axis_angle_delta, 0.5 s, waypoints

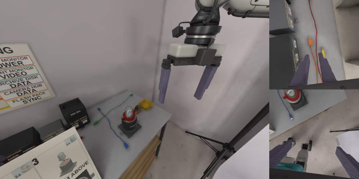R 386 -211 1210, 0 0 -100, 0 -100 0, 128. L 408 518 937, 12 -18 -98, -82 -58 1, 26. Base. Camera 159 -14 1392, 85 -13 -51, -16 -99 0

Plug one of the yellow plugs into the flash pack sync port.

right position: 0.0 0.0 0.0; rotation: -0.88 0.48 -0.02 0.1
left position: -0.2 5.7 -5.1; rotation: -0.71 -0.70 -0.09 3.8
base: 0.0 0.0 0.0
